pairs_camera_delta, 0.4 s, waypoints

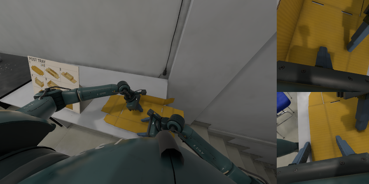R 18 200 525, -67 33 67, 28 -72 64, 71. L 17 118 605, 46 68 57, -23 72 -66, 0. Base. Camera 536, 0 -69 -72

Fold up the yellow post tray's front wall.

R: position x=+10 y=-42 z=-15 rotation rx=+9.5 ry=+2.2 rz=-1.6 grip=-1 | L: position x=-4 y=+18 z=+10 rotation rx=-1.1 ry=-1.4 rz=+1.0 | base forward=+0 left=+0 turn_left=+0.0
